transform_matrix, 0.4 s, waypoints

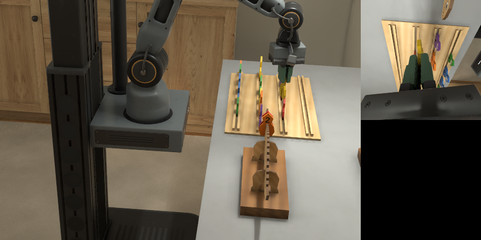R 476 -28 203, 0 1 -100, -97 -23 -1, 6. Base. Camera 299 -1675 888, -7 89 -46, 100 9 2
matrix: 0.229 -0.973 0.003 0.476 -0.973 -0.229 0.011 -0.028 -0.010 -0.005 -1.000 0.203; gripper: 0.006
base: 0.000 0.000 0.000

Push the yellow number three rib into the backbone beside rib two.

matrix: 0.666 -0.746 -0.005 0.441 -0.746 -0.666 0.001 -0.098 -0.004 0.003 -1.000 0.224; gripper: 0.000
